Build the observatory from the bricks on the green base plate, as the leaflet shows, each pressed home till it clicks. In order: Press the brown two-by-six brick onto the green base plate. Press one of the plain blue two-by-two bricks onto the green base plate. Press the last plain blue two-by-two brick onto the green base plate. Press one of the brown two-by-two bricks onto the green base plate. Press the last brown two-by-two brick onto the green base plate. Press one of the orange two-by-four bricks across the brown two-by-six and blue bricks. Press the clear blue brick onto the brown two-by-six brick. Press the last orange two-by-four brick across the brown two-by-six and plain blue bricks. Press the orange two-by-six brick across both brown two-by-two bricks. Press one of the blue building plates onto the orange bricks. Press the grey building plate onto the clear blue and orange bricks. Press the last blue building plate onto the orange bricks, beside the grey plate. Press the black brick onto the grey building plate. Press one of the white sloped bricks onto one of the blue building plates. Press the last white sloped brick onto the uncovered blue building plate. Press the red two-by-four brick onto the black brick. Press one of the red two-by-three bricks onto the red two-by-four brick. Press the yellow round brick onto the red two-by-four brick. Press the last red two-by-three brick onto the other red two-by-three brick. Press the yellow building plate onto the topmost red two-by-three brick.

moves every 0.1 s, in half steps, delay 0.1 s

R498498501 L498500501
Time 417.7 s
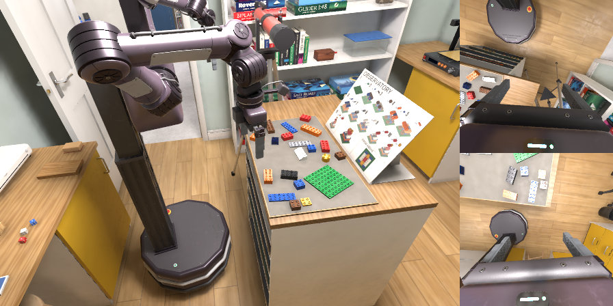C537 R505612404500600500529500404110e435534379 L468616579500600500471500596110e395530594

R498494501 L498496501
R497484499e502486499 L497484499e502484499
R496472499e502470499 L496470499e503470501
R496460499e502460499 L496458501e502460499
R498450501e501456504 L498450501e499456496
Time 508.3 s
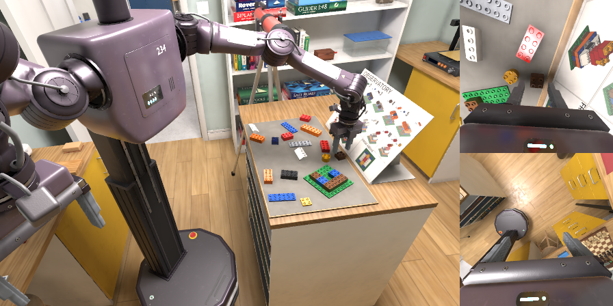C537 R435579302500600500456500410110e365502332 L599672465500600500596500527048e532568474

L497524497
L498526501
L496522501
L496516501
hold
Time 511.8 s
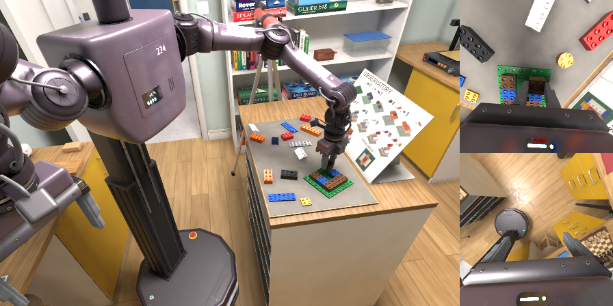C537 R435579302500600500456500410110e366502332 L580674443500600500585500552031e531566485

L499510503
hold
hold
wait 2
L499498503
L501498502
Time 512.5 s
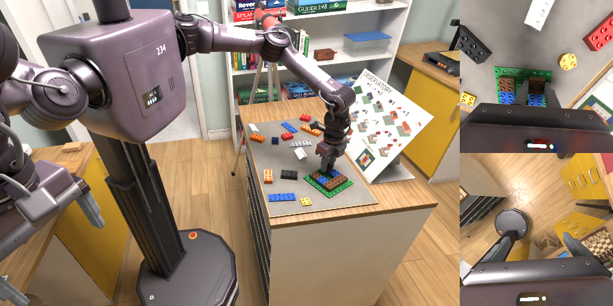C537 R435579302500600500456500410110e366502332 L580675443500600500585500552031e530567484

hold
hold
hold
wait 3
L501502497
L504506494
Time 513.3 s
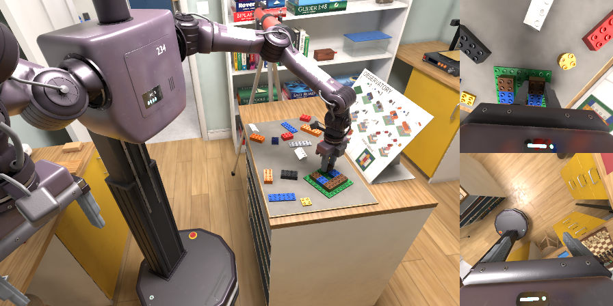C537 R435579302500600500456500410110e366502332 L580676443500600500585500552031e531568483

L501506496
L500504500
hold
hold
hold
L499498503
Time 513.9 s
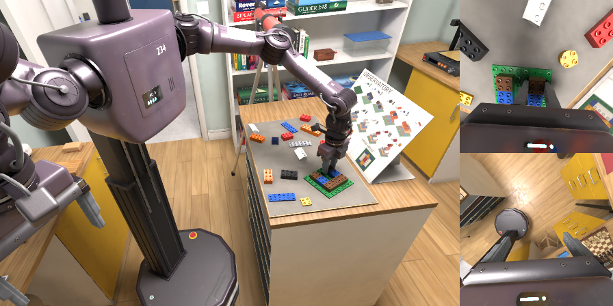C537 R435579302500600500456500410110e365502332 L581677442500600500585500552031e531568482

L497498503
L496498501
hold
L498500501
L498506501
L498512501
L498514501
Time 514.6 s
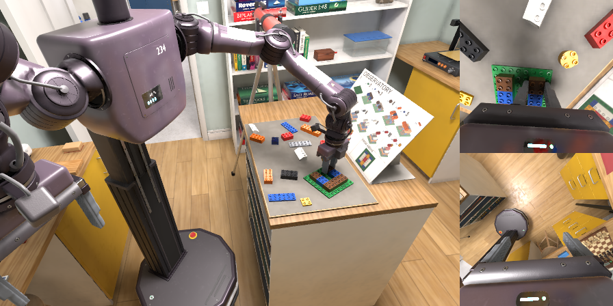C537 R435579302500600500456500410110e366502332 L581677442500600500585500552031e531569481

L498516501
hold
hold
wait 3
L499506503
L499500503500500500510
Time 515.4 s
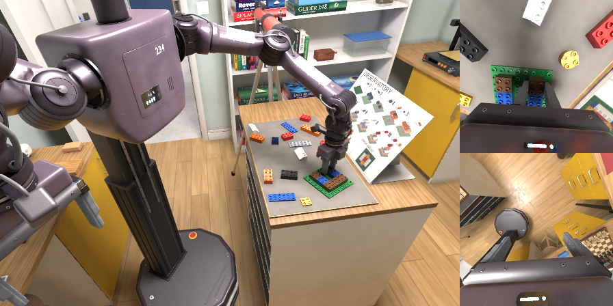C537 R435579302500600500456500410110e366502332 L581678442500600500585500552031e531569481

L498498501
L498498501
hold
hold
hold
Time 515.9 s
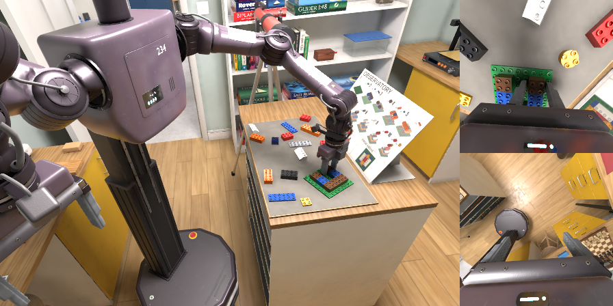C537 R435579302500600500456500410110e365502332 L581678442500600500585500552041e531569481

L499496503
L499480503
L495464504500500500507
L482464516500496500500
L465474535500492500500
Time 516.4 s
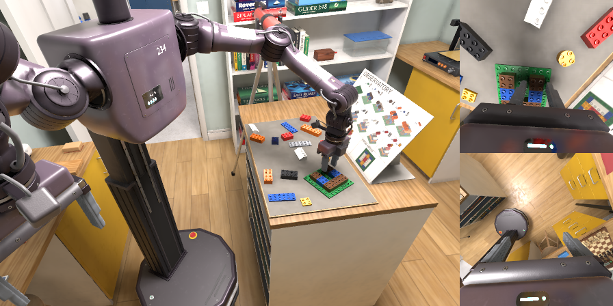C537 R435579302500600500456500410110e365502332 L579672444500600500585500553041e530566486

L449486555500490500500
L434496568500488500500e473484583
L428500575500486500500e465482585
L428500575498486501500
L428502575498486501500
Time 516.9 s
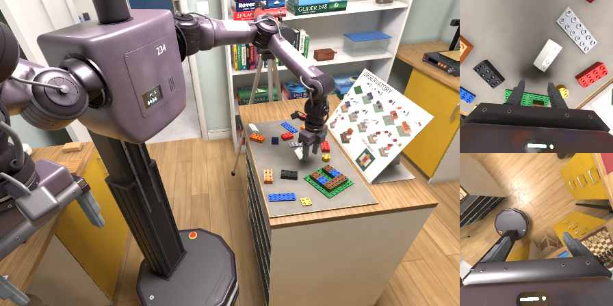C537 R435579302500600500456500410110e366502332 L562670462500600500578500563048e521562510

L427502573500486500500
L427500573501486502500
L427500573500486500500
L426502575500486500500
L428502575500486500500
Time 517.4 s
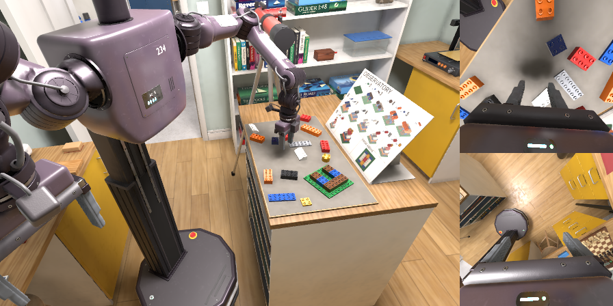C537 R435579302500600500456500410110e366502332 L542671482501600500568500573048e504557529

L427500573500486500500
L429500572500488500500
L432500569501488502500
L435500564501488502500
L447500551500490500500e447482524
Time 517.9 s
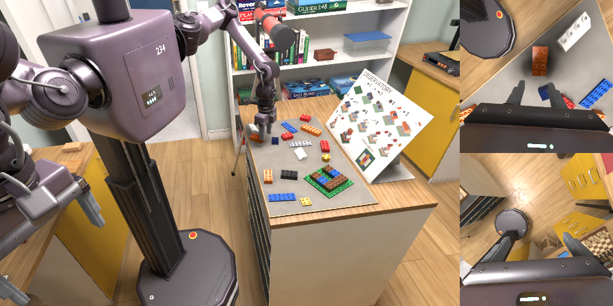C537 R435579302500600500456500410110e366502332 L523671501500600500559500581048e486550540

L463500535500494500500
L482500516
L494500506500498500500
hold
hold
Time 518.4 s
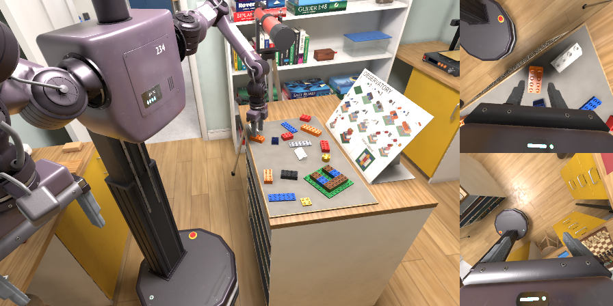C537 R435579302500600500456500410110e366501332 L518671506500600500556500583048e480548542

hold
hold
hold
hold
hold
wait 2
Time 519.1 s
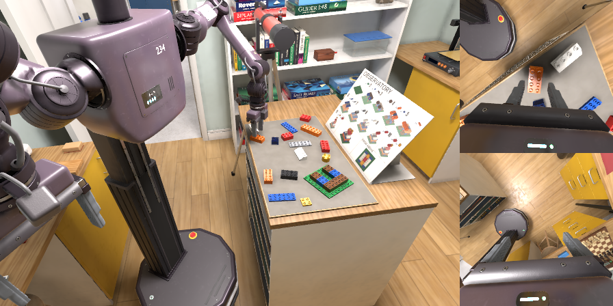C537 R435579302500600500456500410110e366501332 L518671506500600500556500583048e480548542

L497500499
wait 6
L497508499500502500500
L497518497
L497526497
L497528499
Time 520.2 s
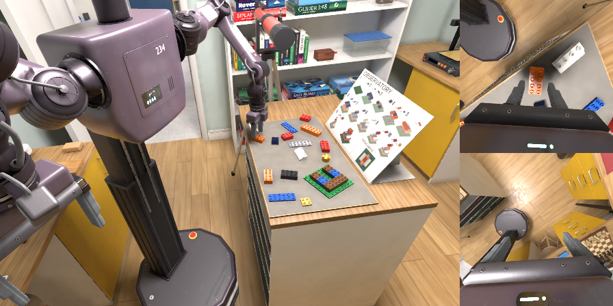C537 R435579302500600500456500410110e366502332 L518674505500600500557500582048e483549541

L498524501
L496516501
L498506501
hold
hold
